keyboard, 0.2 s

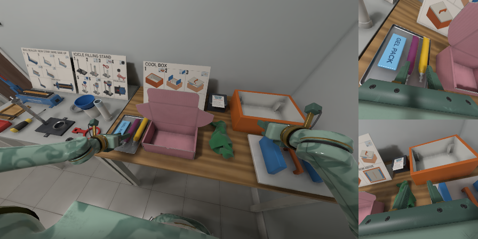R 346 363 295, 13 57 81, 99 2 -17, 45. L -282 504 338, 26 64 72, 97 -19 -18, 42. Base. Head 11 49. Camera 588, 0 75 66, 100 0 0

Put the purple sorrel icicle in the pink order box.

R> d2 f2 s3 k2 L> f2 j2
